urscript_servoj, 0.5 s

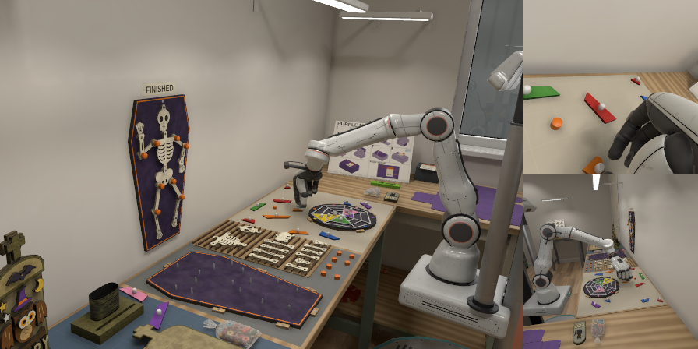R joints -12 14 102 -58 60 68, 664 19 21, 0 1 -100, 66 -75 0, 7, tips 24 46 155, 25 87 156, 9 61 105, -14 57 93, -30 56 85. Torso joints 306. Base. Camera -127 1537 641, 52 -81 -28, -83 -56 5
servoj([-0.2046, 0.2451, 1.7861, -1.0086, 1.0473, 1.1803])
rq_move(241)
set_thumb([0.024, 0.046, 0.155])
set_index([0.025, 0.087, 0.156])
set_middle([0.009, 0.061, 0.105])
set_ring([-0.014, 0.057, 0.093])
set_little([-0.030, 0.056, 0.085])
set_torso([0.306])
set_base([0.000, 0.000, 0.0000])

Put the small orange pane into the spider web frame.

servoj([-0.2135, 0.2843, 1.7839, -1.0221, 1.0195, 1.2296])
rq_move(251)
set_thumb([0.025, 0.050, 0.153])
set_index([0.025, 0.083, 0.155])
set_middle([0.009, 0.061, 0.102])
set_ring([-0.014, 0.057, 0.091])
set_little([-0.029, 0.056, 0.081])
set_base([0.000, 0.000, -0.0001])
